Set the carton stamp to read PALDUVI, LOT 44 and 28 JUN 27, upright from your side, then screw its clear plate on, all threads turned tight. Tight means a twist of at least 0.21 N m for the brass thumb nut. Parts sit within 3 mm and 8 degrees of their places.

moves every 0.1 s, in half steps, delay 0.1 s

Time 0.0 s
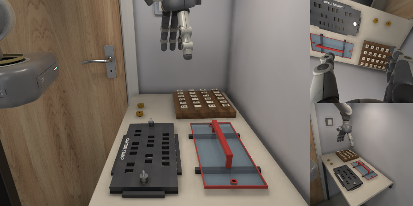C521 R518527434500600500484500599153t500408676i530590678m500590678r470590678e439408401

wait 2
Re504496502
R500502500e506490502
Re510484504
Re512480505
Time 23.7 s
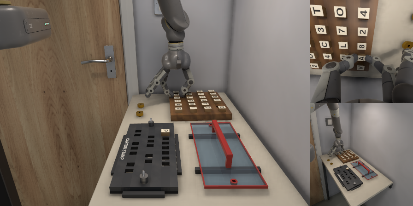C521 R520578479501600500400501502018t500479675i530615665m500520677r470617664e482429434

R498492500i500492505r500492505
R498484500i500492505r500492505
R500472500i500492504r500494504
R500464496i500493504r500493504
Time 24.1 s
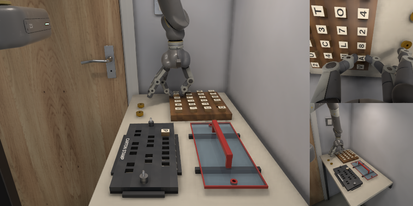C521 R519577479501600500400501502018t500479675i530606671m500520678r470607671e481428433

R497460484
R494460464i500495502r500498501
R491464438i500497501r500498501
R486472413
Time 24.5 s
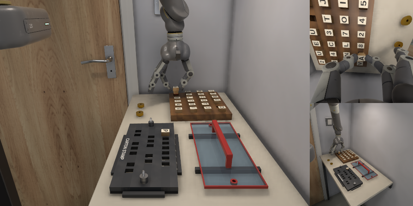C521 R519568475501600500400501502018t500479675i530599675m500520678r470600674e479420429

R483484395i500498501
R481490387500502502500e494460446
R479496385e494466446
R479498387
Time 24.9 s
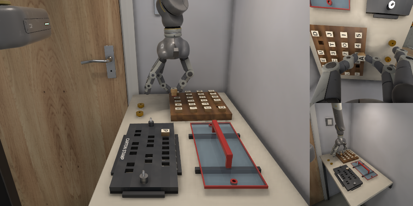C521 R515564453501600500400501503018t500479675i530596676m500520678r470600675e478410417

R479500385
R481500385
R479504385
R481506387
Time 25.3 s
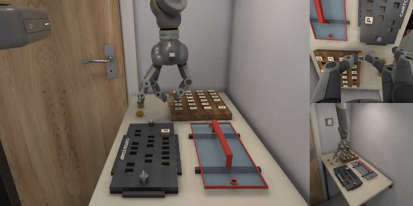C521 R510564427501600500400501503018t500479675i530595676m500520678r470599675e477404403

R481514395498502502500
R484522405
R489528431
R490530457500500500500
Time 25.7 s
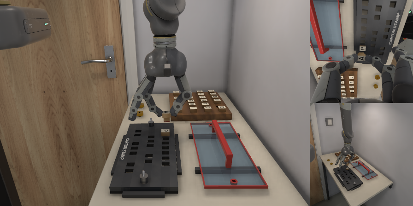C521 R506567404500600500400500504018t500479675i530595676m500520678r470599675e479404390

R495530480
R500526494
R502516500
hold
